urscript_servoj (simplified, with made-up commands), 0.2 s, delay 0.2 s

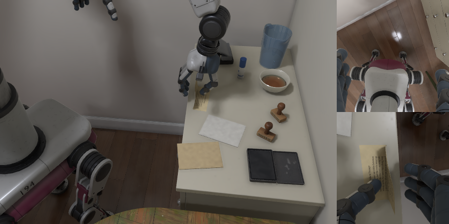R joints 106 6 -28 89 -117 39 -11, 464 -401 38, -10 16 -98, -47 86 19, 34, tips 0 -27 145, 23 25 147, 0 25 147, -23 25 147. L joints 112 6 58 101 101 58 -3, 460 -18 193, 0 0 -100, 0 -100 0, 126, tips 0 76 145, 23 -74 147, 0 -74 147, -23 -74 147. Torso joints 193. Camera -167 -784 694, 55 43 -72, 59 -80 -3
right: servoj([1.8557, 0.1012, -0.4805, 1.5579, -2.0346, 0.6759, -0.1835])
right: rq_move(185)
right: set_thumb([0.000, -0.027, 0.145])
right: set_index([0.023, 0.025, 0.147])
right: set_middle([0.000, 0.025, 0.147])
right: set_ring([-0.023, 0.025, 0.147])
left: servoj([1.9625, 0.1093, 1.0144, 1.7654, 1.7704, 1.0171, -0.0484])
left: rq_move(0)
left: set_thumb([0.000, 0.076, 0.145])
left: set_index([0.023, -0.074, 0.147])
left: set_middle([0.000, -0.074, 0.147])
left: set_ring([-0.023, -0.074, 0.147])
set_torso([0.193])

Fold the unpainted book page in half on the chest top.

right: servoj([1.8791, 0.0818, -0.4545, 1.6230, -1.9654, 0.5440, -0.2441])
right: rq_move(154)
right: set_thumb([0.000, -0.035, 0.145])
right: set_index([0.023, 0.033, 0.147])
right: set_middle([0.000, 0.033, 0.147])
right: set_ring([-0.023, 0.033, 0.147])
